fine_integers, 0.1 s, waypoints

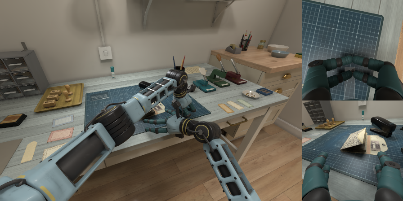R 561 191 36, 34 87 -34, 91 -40 -10, 112, tips 19 -66 131, 19 66 131, -19 66 131, -19 -66 131. L 701 101 5, 31 -21 -93, -56 -83 0, 0, tips 19 6 108, 19 -7 109, -19 -8 109, -19 9 109. Camera 135 37 426, 77 34 -54, 41 -91 0
56133,19109,3606,-18157,-11063,-11839,11170,1858,-6594,13112,1857,6574,13120,-1857,6599,13110,-1857,-6582,13116,70103,10080,465,28490,-8640,5510,0,1857,601,10837,1857,-708,10858,-1857,-803,10855,-1857,878,10904

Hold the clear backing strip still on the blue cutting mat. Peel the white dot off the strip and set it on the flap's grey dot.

56144,19167,3460,-18193,-10931,-11918,11170,1858,-6583,13117,1857,6567,13122,-1857,6567,13123,-1857,-6567,13122,70105,10081,1065,28482,-8463,5631,0,1857,466,10751,1857,-546,10705,-1857,-652,10744,-1857,588,10679
